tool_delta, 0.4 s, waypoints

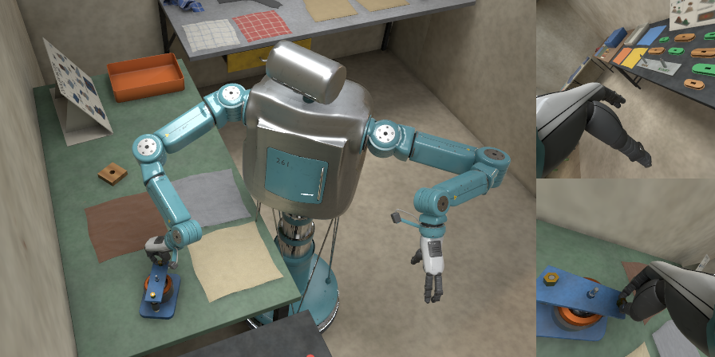R -296 1398 923, -1 100 -1, -91 -1 41, 0, tips 6 38 122, 17 56 125, 7 45 63. L 448 1179 741, 0 100 0, -16 0 99, 96, tips 15 12 123, 21 -106 124, 4 -106 125. Base. Camera 1512, 2 73 68, 100 -3 0

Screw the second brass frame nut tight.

R497500499501499472501t500497500i500503500m500500500 L500500500 B500500500
